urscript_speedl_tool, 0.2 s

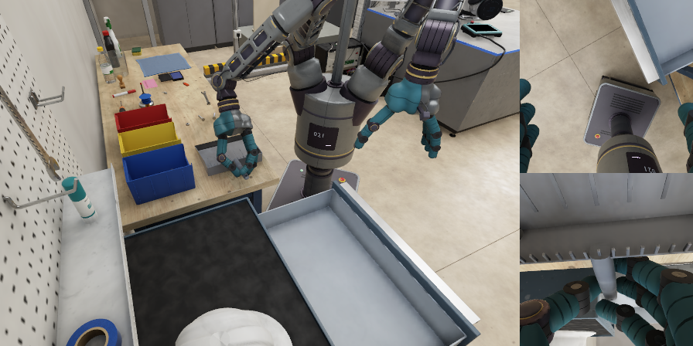R -71 781 901, 19 79 -58, 95 0 31, 16, tips 0 -20 232, 37 10 234, 0 24 234, -37 -4 228. L 464 605 836, 0 100 0, -100 0 7, 202, tips 0 120 232, 37 -117 234, 0 -117 234, -37 -117 234. Camera 1741, 0 66 75, 100 0 0

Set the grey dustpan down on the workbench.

speedl(in_tool([0.015, 0.002, 0.006, 0.00, -0.13, 0.05]), a=5) # right
rq_move(254) # right
set_thumb([0.000, 0.000, 0.000]) # right
set_index([0.000, 0.000, 0.000]) # right
set_middle([0.000, 0.000, 0.000]) # right
set_ring([0.000, 0.000, 0.000]) # right
speedl(in_tool([0.000, 0.000, 0.000, 0.00, 0.00, 0.00]), a=5) # left
rq_move(0) # left
set_thumb([0.000, 0.000, 0.000]) # left
set_index([0.000, 0.000, 0.000]) # left
set_middle([0.000, 0.000, 0.000]) # left
set_ring([0.000, 0.000, 0.000]) # left
